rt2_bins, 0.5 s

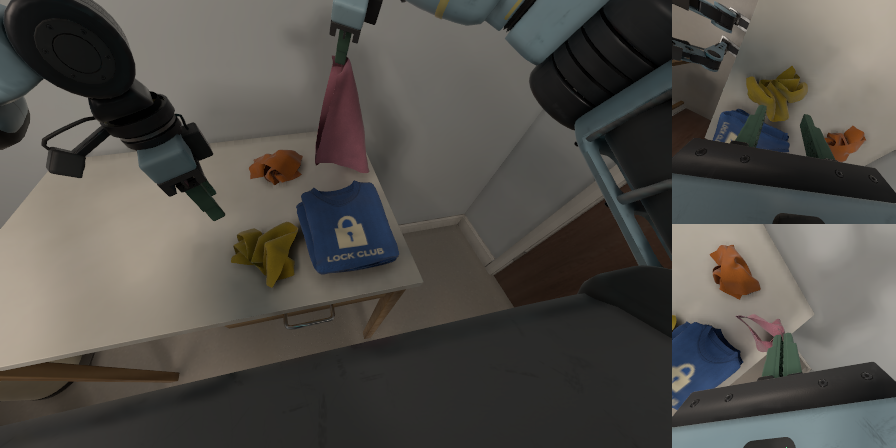R 701 -129 1121, 44 7 -89, 85 -36 39, 2. L 472 137 1007, -1 -9 -100, 94 35 -4, 49. Base. Head -11 54. Camera 192 -15 1281, 57 -12 -81, -20 -98 0

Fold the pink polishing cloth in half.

0 118 137 161 195 148 8 249 128 128 128 128 128 128 142 128 128 128 128 128
